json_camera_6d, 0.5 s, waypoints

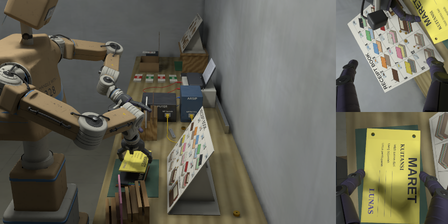R -135 199 1569, 3 64 77, 99 6 -9, 99, tips 0 -58 146, 0 58 147. L -98 34 1581, 74 64 -23, -28 59 76, 126, tips 0 74 146, 0 -74 147. Base. Camera 859, 2 -93 -37
{"right": {"position": [-0.135, 0.199, 1.569], "rotation": [0.103, -0.770, 0.630, 0.994, 0.063, -0.087], "gripper": 0.099, "thumb": [0.000, -0.058, 0.146], "index": [0.000, 0.058, 0.147]}, "left": {"position": [-0.098, 0.034, 1.581], "rotation": [-0.617, 0.492, -0.614, -0.280, 0.592, 0.756], "gripper": 0.126, "thumb": [0.000, 0.074, 0.146], "index": [0.000, -0.074, 0.147]}, "base": [0.000, 0.000, 0.000]}

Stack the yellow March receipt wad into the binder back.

{"right": {"position": [-0.145, 0.206, 1.572], "rotation": [0.105, -0.765, 0.635, 0.994, 0.067, -0.084], "gripper": 0.084, "thumb": [0.000, -0.043, 0.147], "index": [0.000, 0.037, 0.147]}, "left": {"position": [-0.098, 0.034, 1.581], "rotation": [-0.617, 0.492, -0.614, -0.280, 0.592, 0.756], "gripper": 0.126, "thumb": [0.000, 0.074, 0.146], "index": [0.000, -0.074, 0.147]}, "base": [0.000, 0.000, 0.000]}
